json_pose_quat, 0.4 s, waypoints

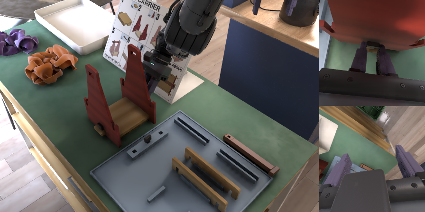R 461 58 1182, 0 0 -100, 0 -100 0, 94. L 332 464 929, -44 43 -79, 70 71 0, 23. Base. Camera -437 374 1628, 71 3 -70, 4 -100 0
{"right": {"position": [0.461, 0.058, 1.182], "rotation": [0.000, -1.000, 0.000, 0.000], "gripper": 0.094}, "left": {"position": [0.332, 0.464, 0.929], "rotation": [0.301, -0.359, -0.875, -0.122], "gripper": 0.023}, "base": [0.000, 0.000, 0.000]}

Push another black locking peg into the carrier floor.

{"left": {"position": [0.330, 0.466, 0.920], "rotation": [0.303, -0.358, -0.874, -0.125], "gripper": 0.000}}
